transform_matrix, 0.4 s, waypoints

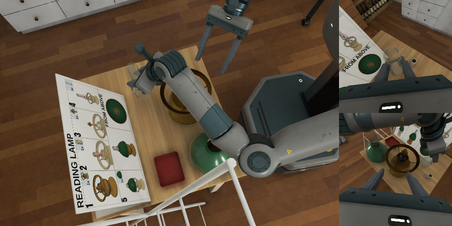R 530 -31 190, 45 48 -76, 73 -68 0, 82. L 796 -64 123, 50 -39 -77, -61 -79 0, 38. Camera 681 417 923, 1 -38 -93, -98 16 -8
right matrix: 0.516 0.731 0.447 0.530 0.551 -0.683 0.479 -0.031 0.655 -0.001 -0.755 0.190; gripper: 0.082
left matrix: 0.610 -0.612 0.503 0.796 -0.471 -0.791 -0.390 -0.064 0.637 0.001 -0.771 0.123; gripper: 0.038

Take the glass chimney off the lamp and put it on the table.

right matrix: 0.515 0.731 0.448 0.530 0.552 -0.683 0.479 -0.031 0.656 0.000 -0.755 0.190
left matrix: 0.610 -0.612 0.503 0.796 -0.471 -0.791 -0.391 -0.065 0.637 0.001 -0.771 0.112; gripper: 0.032
